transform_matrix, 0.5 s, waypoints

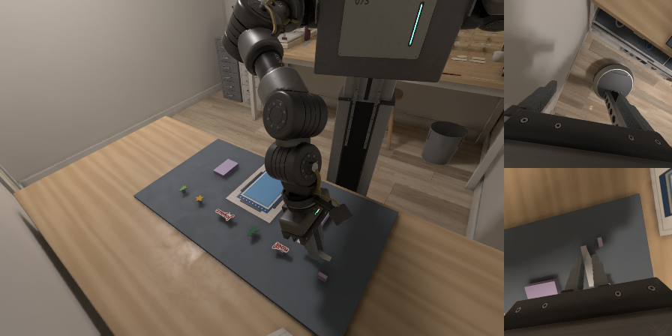R 668 -33 48, 9 30 -95, 96 -26 1, 16. L 307 429 275, 0 0 -100, 0 -100 0, 110. Camera 976 -5 516, -69 -35 -64, -40 91 -8
right matrix: 0.248 0.965 0.089 0.668 0.918 -0.263 0.297 -0.033 0.310 0.008 -0.951 0.048; gripper: 0.016
left matrix: 1.000 -0.002 -0.001 0.307 -0.002 -1.000 0.000 0.429 -0.001 0.000 -1.000 0.275; gripper: 0.110

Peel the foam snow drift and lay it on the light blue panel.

right matrix: 0.243 0.967 0.077 0.569 0.920 -0.255 0.299 -0.105 0.309 -0.001 -0.951 0.051; gripper: 0.013
left matrix: 1.000 -0.002 0.000 0.306 -0.002 -1.000 0.001 0.429 0.000 -0.001 -1.000 0.275
